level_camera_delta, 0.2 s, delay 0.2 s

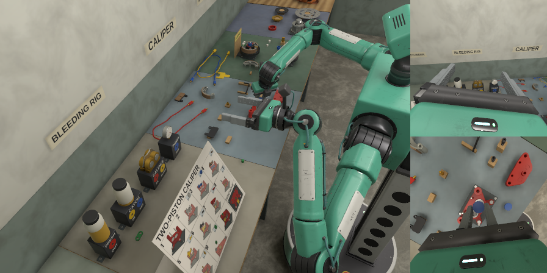R 213 976 1218, -9 94 33, 96 -1 29, 27. L 51 600 708, -90 7 44, 44 22 87, 110. Base. Camera 1099, -4 71 70, 100 6 0

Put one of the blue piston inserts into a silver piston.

R499511501500500500473 L500500500500500500500 B500500500
